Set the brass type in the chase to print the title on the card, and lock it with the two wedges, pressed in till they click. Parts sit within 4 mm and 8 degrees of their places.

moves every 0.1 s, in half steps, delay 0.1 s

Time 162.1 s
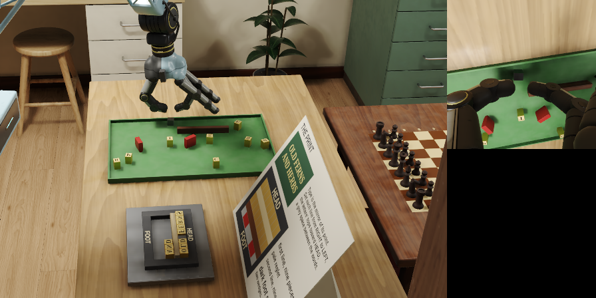C533 R473749670511599499599489494018t500478658i530625657m500520660r470625657e425591608

R497528500e514516509
R500520500
R501512498
hold
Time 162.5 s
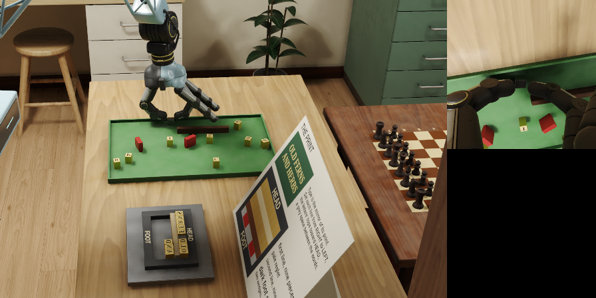C533 R473755670510599499599489493018t500478658i530625657m500520660r470625657e428594611

hold
hold
Rt500502500m500497500
Rt500505500m500495500
Rm500495500
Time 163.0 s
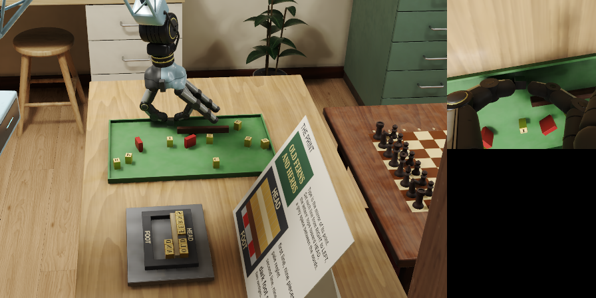C533 R473755670511599499599489493017t500478658i530625657m500519660r470625657e428595611

Rt500504500m500495500
Rt500500499m500498498
Rt500501498i500498502m500495497r500496503
Rt500502498i500495504r500493506
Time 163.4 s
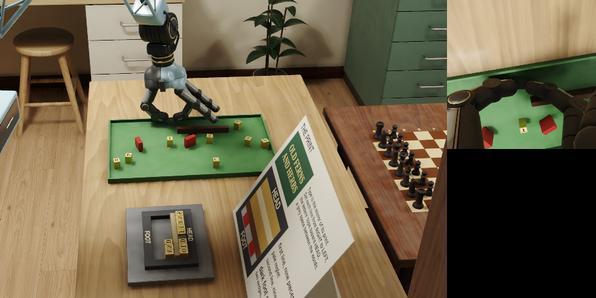C533 R473755670511599499599489493011t500481658i530625657m500516660r470624657e428595611

R500498500i500493506m500495498r500493506
R500496500t500503499i500494505r500492506
R500490500t500504498i500492506m500494497r500492506
R500482500t500505498i500492506m500493497r500492506
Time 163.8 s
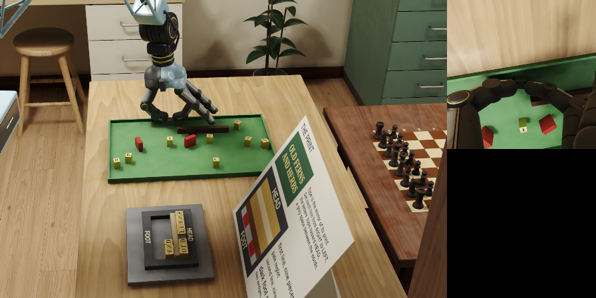C533 R473755670511599499599489493010t500481658i530618663m500515660r470615665e428594611

R498466499i500492506m500492496r500492505
R500454497i500492505r500492505
R500448490t500505497i500495503r500493504
R500454472r500493504
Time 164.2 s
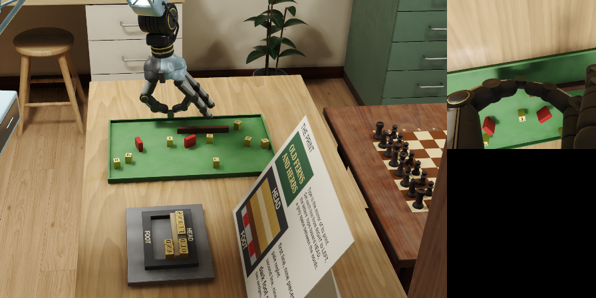C533 R473747670511599499599489493010t500481658i530607671m500515660r470606671e425591608

R502466437500498500500i500496502r500494503
R504480404500496500500
R504492379500494500500i500495503r500496502
R504498366500494500500i500495502r500496502e490470421
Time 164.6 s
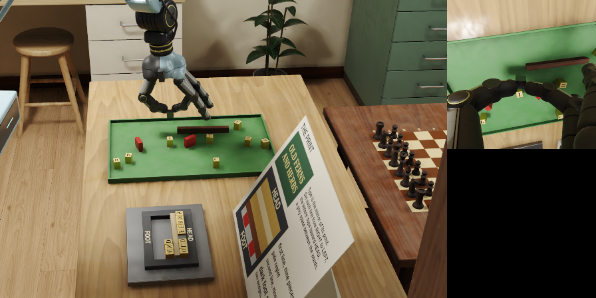C533 R474741655511599499599489495010t500481658i530603673m500515660r470599675e421584598

R504500360500494500500e488474420
R504500360500494500500e485476423
R502500362i500496502m500492497r500498500e484480425
R504498363498496499500e484482425
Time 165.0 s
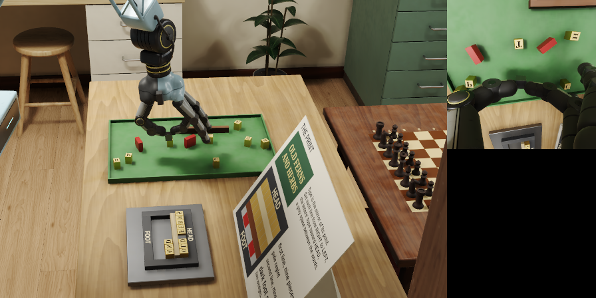C533 R475741625512599500599488500010t500481658i530598675m500515660r470596676e418578582

R504500363498494499500e481484435
R504500366500494500500e476484454
R504500366499496502500e475486467
R507498363497496500500e479488469
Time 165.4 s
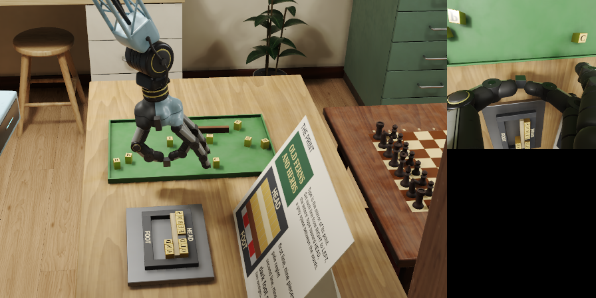C533 R476741596513599501599487504010t500481658i530595676m500515661r470594676e414574568

R504498360498494499500e483490468
R504500360498494499500e486494463
R504502360498494499500e495498459
R505508365498496499500e502504457
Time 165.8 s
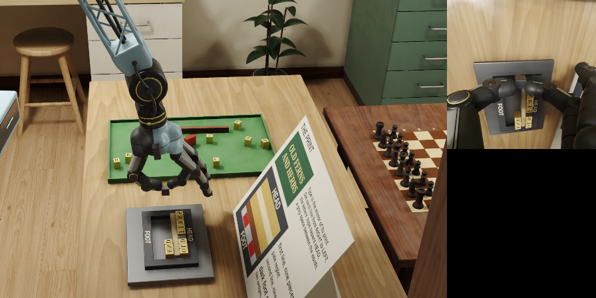C533 R477741566513599501599487508010t500481658i530595677m500515661r470594676e410572559

R505514377498496499500e509510448
R503518399497496500500e512514445
R501514433e509510461
R500510469498498499500e507506482
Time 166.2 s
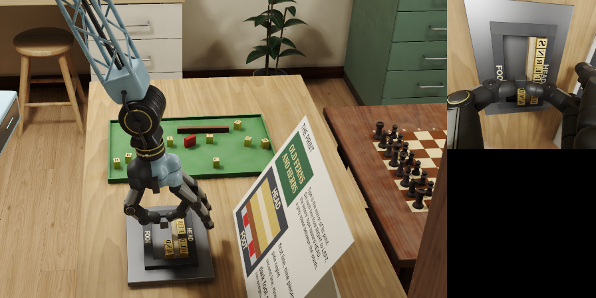C533 R478744542513599502599487511010t500481658i530595677m500515661r470594676e411574547

R500504490e503502497
Re500500503
hold
hold
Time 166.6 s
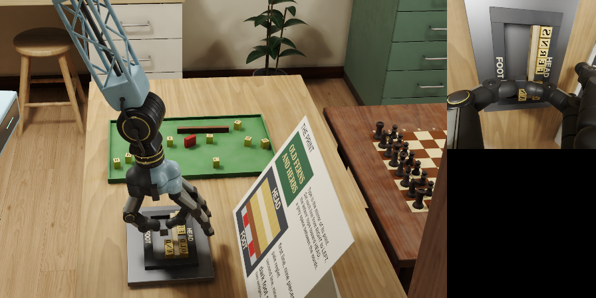C533 R478745539514599501598486512010t500481658i530595677m500515661r470594676e412575545

R497508500
R496516502500498500500
R499522502
R503524500
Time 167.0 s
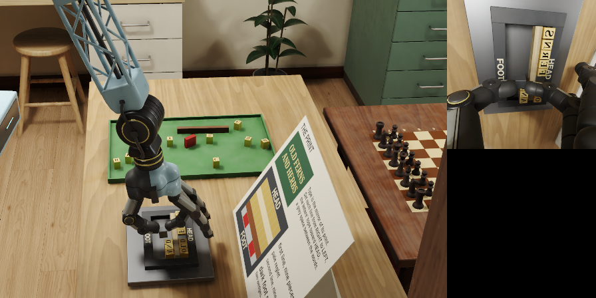C533 R477747540514599501598486512010t500481658i530595677m500515661r470594676e413576545

R504524498
R504520498
R504514498
R504508498
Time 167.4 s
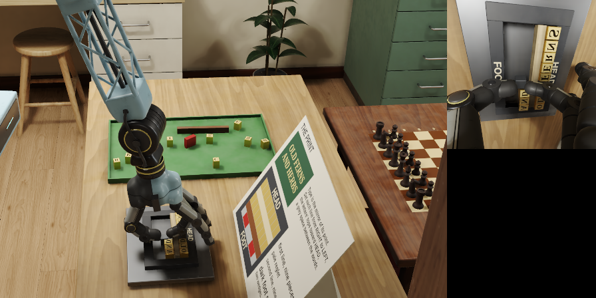C533 R478752539514599501598486513010t500481658i530595677m500515661r470594676e418579543

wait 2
Rt500504498m500494496
Rt500501500m500498499
Rt500499500m500501500
hold
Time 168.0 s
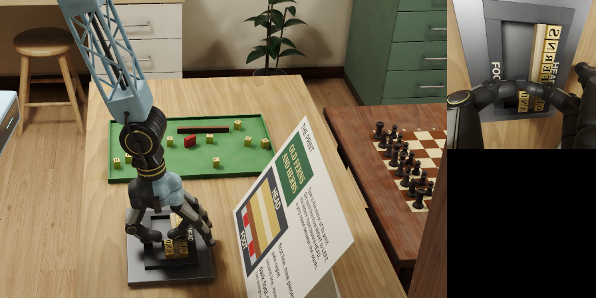C533 R478753539514599501598486512010t500481658i530595677m500515661r470594676e419579543

Rt500498500m500501500
Rt500498500m500502500
Rt500496500i500502499m500505500r500502499
Rt500497500m500505500
Rt500499500i500508496r500508496
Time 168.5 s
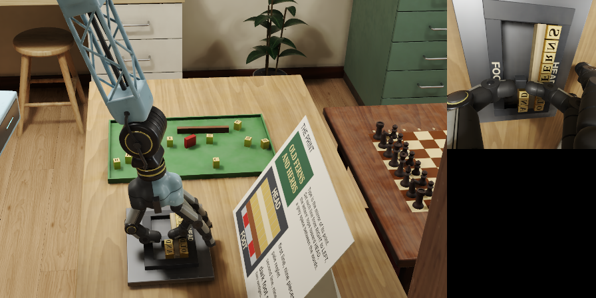C533 R478753539514599501598486512014t500479658i530595676m500517661r470594676e419580543

Ri500517491r500515492
Ri500517490r500515491
R500494500i500513491r500512493
R500486500r500508495
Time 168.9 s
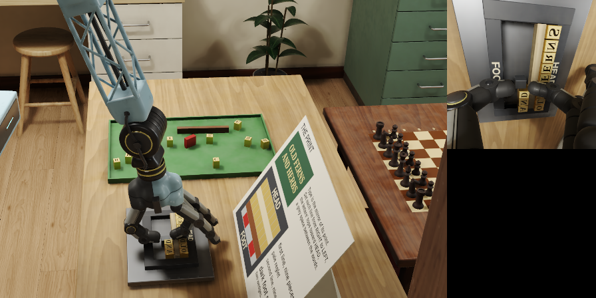C533 R478753539514599501598486512019t500478658i530610669m500520661r470608669e419580543

R501470506500494500500i500507495r500509494
R503458518500486500500i500507495m500499500r500508494
R510452544500464500500i500506495r500508494
R516454572502442501500i500504497r500505496
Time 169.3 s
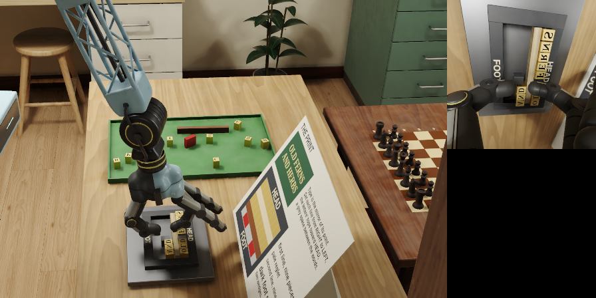C533 R479747541514599502597486517019t500478658i530620661m500520661r470619662e414576544

R521466595500424503500i500503497
R523480607500414503500r500501499
R525492614500410503500
R525498614502410501500r500501499
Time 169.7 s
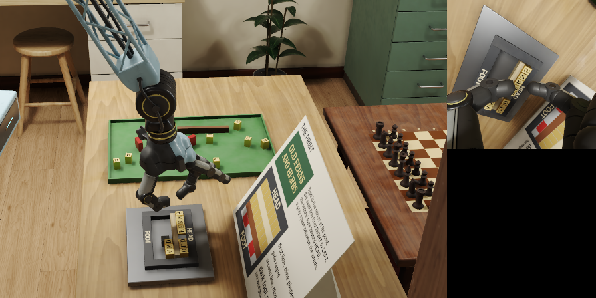C533 R482740560510599508576487564018t500478658i530624658m500519661r470624658e411575544

R524502616500408500500e547528500
R526502617500408500500e551532504
R526500617502410501500e556536505
R525500614502410501500e560542506
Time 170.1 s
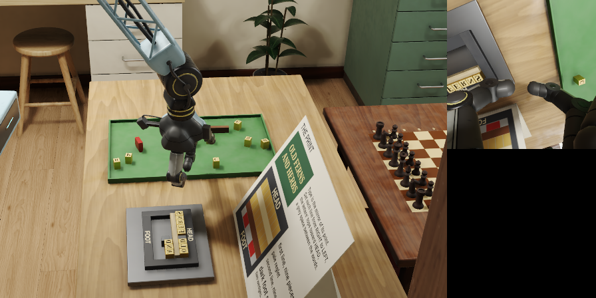C533 R488739585502599511519489598018t500478658i530625657m500519661r470625657e421580544

R525500614500410500500e564546511
R526502617500410500500
R526502617501410498500
R524502616501410498500
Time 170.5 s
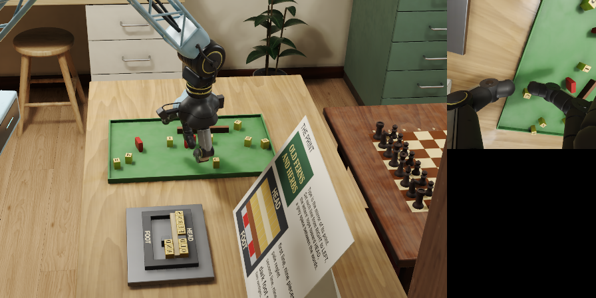C533 R493739609494599510453489588018t500478658i530625657m500519661r470625657e434590547

R523504617501410498500
R522508614500412497500
R520518605500420497500
R517522589501434498500
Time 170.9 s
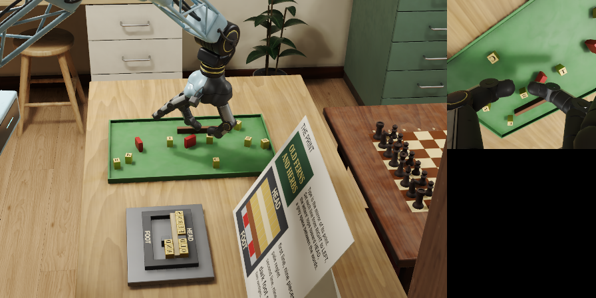C533 R498740634490599504409489539018t500478658i530625657m500519661r470625657e449604555

R511520559500456500500
R504512529500478497500
R500504510500492497500
R499502502501498498500
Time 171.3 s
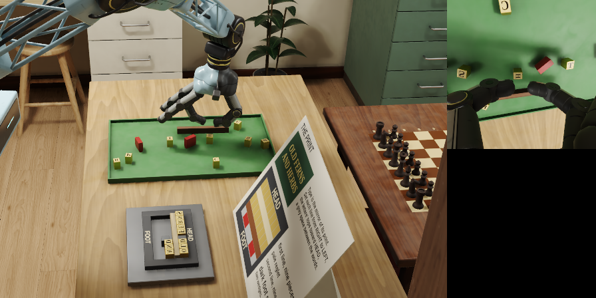C533 R500744647489599500401489504018t500478658i530625657m500519661r470625657e456614563

hold
R501500498
R500500500
R500508500
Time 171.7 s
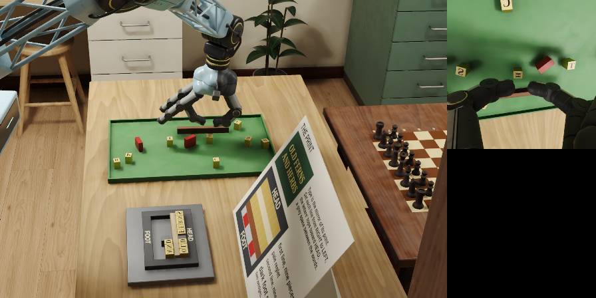C533 R500744647490599500401490503018t500478658i530625657m500519661r470625657e456614563

R501518498
R503528500
R503532500
R501530498
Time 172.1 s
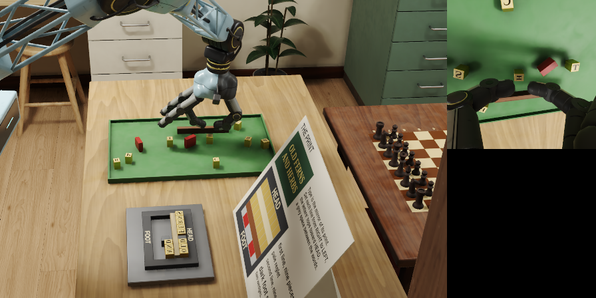C533 R500748647490599501401490503018t500478658i530625657m500519661r470625657e458616564

R500524497
R500516500
R500510500
hold
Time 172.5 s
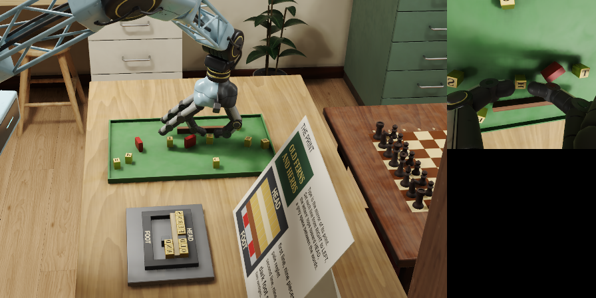C533 R501753647490599501401489504018t500478658i530625657m500519661r470625657e459619565

hold
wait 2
Rt500502500m500498500
Rt500505500m500494500
hold
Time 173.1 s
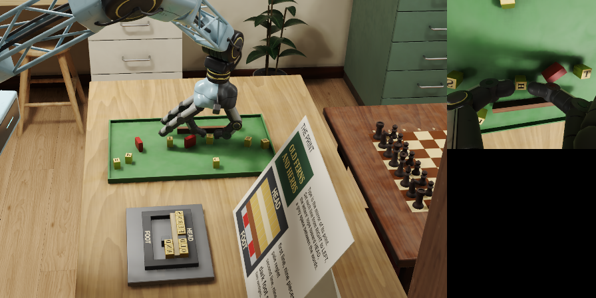C533 R501754647490599501401490504017t500478658i530625657m500519661r470625657e460619565

Rt500504500m500494500
Rt500500499m500498498
Rt500501498i500497502m500495497r500497502
Rt500502498i500493506m500495497r500493506
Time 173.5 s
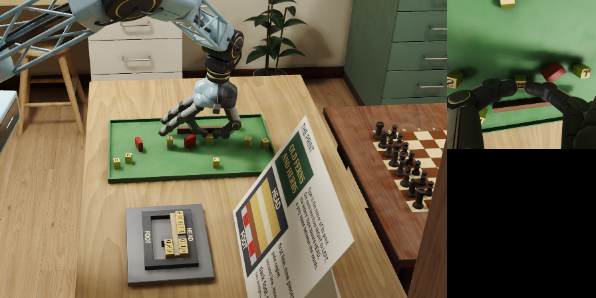C533 R501754647490599501401490504010t500481659i530625657m500515661r470625657e460619565

R500498500t500503498i500493506m500494497r500493506
R500494500t500504498i500492506r500492506
R500490500t500505498i500492506m500493497r500492506
R500484500i500492505m500492496r500492506
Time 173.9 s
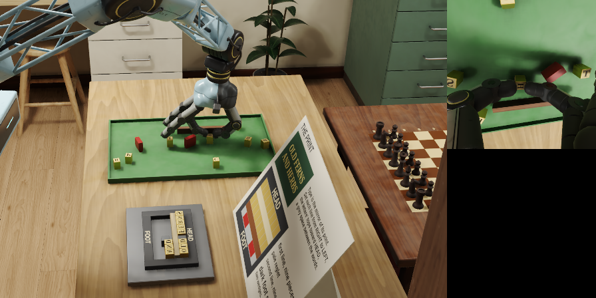C533 R501753647490599501401490504010t500481658i530617663m500514660r470617663e459618565

R500470500i500492505r500492505
R498456499t500505497i500492505r500492505
R498450493500506500500i500492505r500492505
R497452482499514502500i500492505r500492505
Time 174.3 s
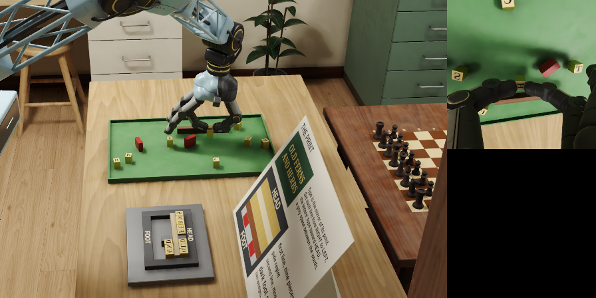C533 R501747647490599501401490504010t500481658i530607670m500514660r470607670e457615564

R490464456499536502500i500491504r500493504
R483478429500558500500
R478490404500576500500i500495502
R475496392502586501500
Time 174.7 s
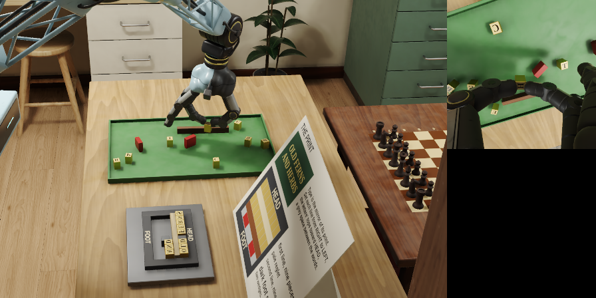C533 R499740639490599503405490529010t500481658i530596675m500514660r470599675e450605559

R475500389502590501500e439442452
R473498387500590500500e437444461
R472498389500590500500e435446472
R474498390502590501500e437448482
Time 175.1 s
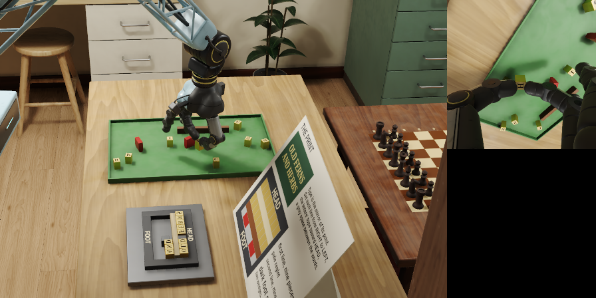C533 R493739616495599509442490581010t500481658i530595676m500514660r470598675e437592549

R475500389500590503500r500498500e439454489
R475500389499590502500e443458494
R472498389499590502500r500498501
R472498389499590502500
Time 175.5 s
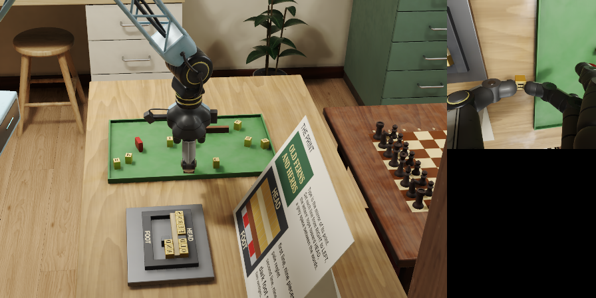C533 R488740592501599511506489599010t500481658i530595676m500514660r470596676e424582546

R474500390499590502500
R474500393497590500500
R472502392497590500500
R474506393498588499500
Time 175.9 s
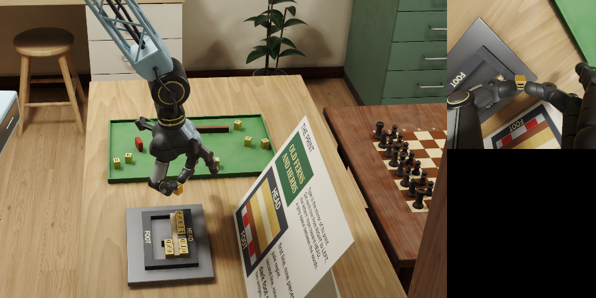C533 R483740568507599508567489573010t500481658i530595676m500514660r470595676e414576546

R478514404500580500500
R481520419499566502500
R488518446497544500500
R494512472497522500500
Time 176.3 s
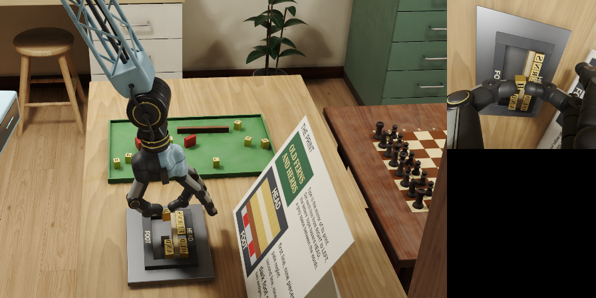C533 R478742548510599503597489522010t500481658i530595676m500514660r470595676e411574547

R498504490497508500500
hold
hold
hold
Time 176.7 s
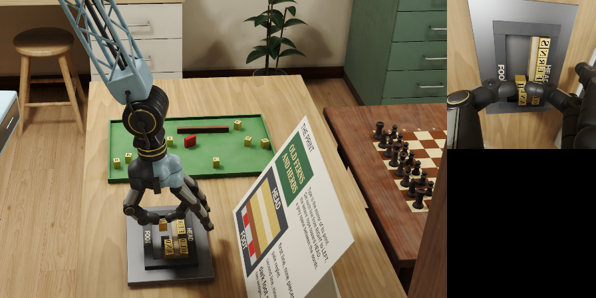C533 R477744544510599501599490512010t500481658i530595676m500514660r470595676e412574548

R506506502500500500500
R509516505
R509524502
R506526499
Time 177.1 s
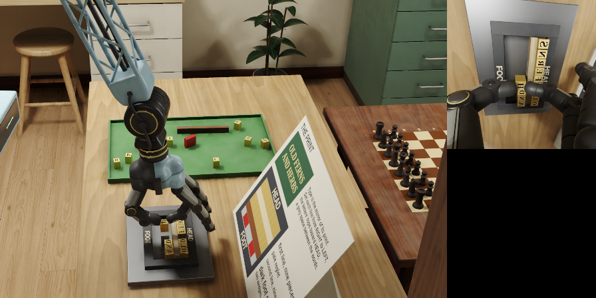C533 R478745544510599501599490512010t500481658i530595676m500514660r470595676e414576548

R504522498
R504518498
R504514498
R503508497
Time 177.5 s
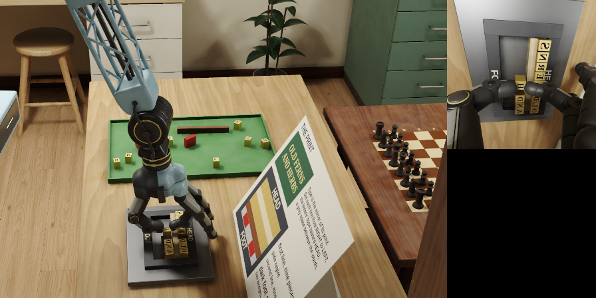C533 R479750544510599501599490512010t500481658i530595676m500514660r470595676e419579547

hold
hold
R500500500
hold
Rt500504498m500494498r500499500
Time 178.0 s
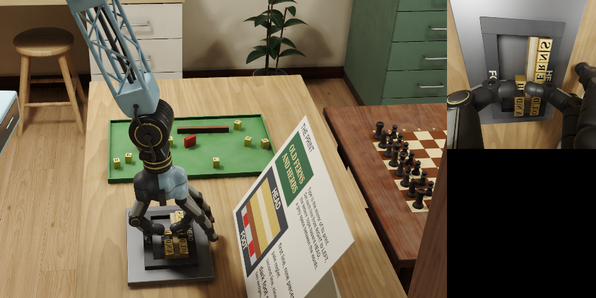C533 R480752544510599501599490512010t500481658i530595676m500514660r470595676e420579547

Rt500501499m500498499r500499500
Rt500499500m500501500r500501500
Rr500501500
Rt500498500m500502500
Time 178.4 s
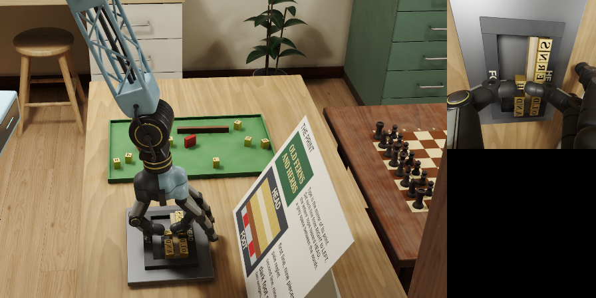C533 R480752544510599501599490512010t500481658i530595676m500515660r470596676e420579547

Rt500497500i500510495m500504500r500509495
Ri500517491m500504500r500516491
Rt500499500i500517490r500520487
Ri500514491m500503500r500515490
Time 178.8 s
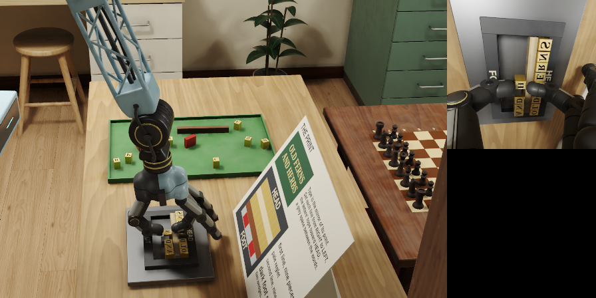C533 R480752544510599501599490512016t500478658i530607670m500518660r470607670e420579547

Ri500509494
hold
R500490500
R499476502500502500500
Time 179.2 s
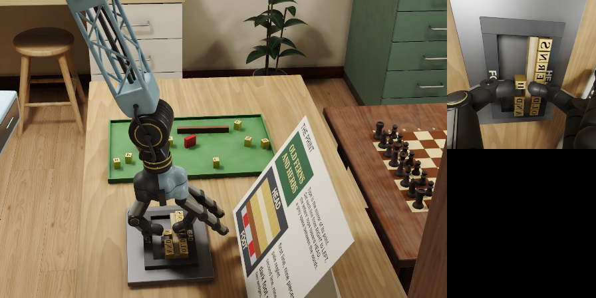C533 R480751544510599501599490512018t500478658i530618663m500520660r470619662e420579547

R500458510500506500500i500502498r500502498
R499446523500510500500i500504496m500499500r500504497
R501454550500522500500i500505496r500505496e464476535
R500470575502536501500i500505496r500504497e478484542
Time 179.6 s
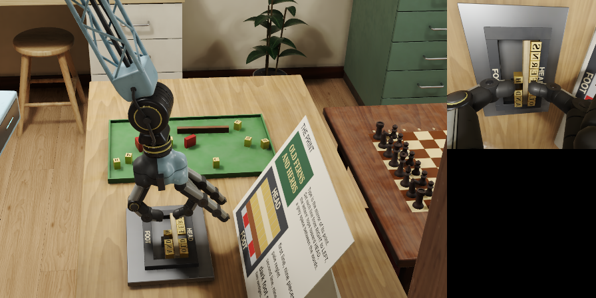C533 R480742547511599500599489506018t500478658i530620660m500520660r470622660e413575550

R505484585502540501500e496492546
R511494581500538500500r500501499e505498551
R511498574500536500500e510504557
R511500574502536501500
